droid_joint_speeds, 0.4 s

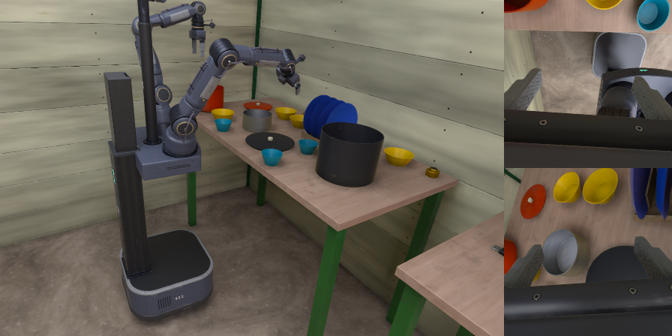R joints 10 22 14 76 16 51 -24, 611 -169 310, 51 57 -64, 37 -82 -43, 110. L joints 13 -7 18 78 -19 109 -1, 320 313 392, 0 0 -100, 0 -100 0, 110. Torso joints 588. Base. Camera -372 -1571 681, 45 78 -44, 88 -47 6

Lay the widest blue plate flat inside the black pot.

[-0.12, 0.07, -0.10, -0.01, 0.03, -0.08, -0.01, 0.00, 0.00, 0.00, 0.00, 0.00, 0.00, 0.00, 0.00, 0.00, 0.001, 0.000, 0.000, 0.000]
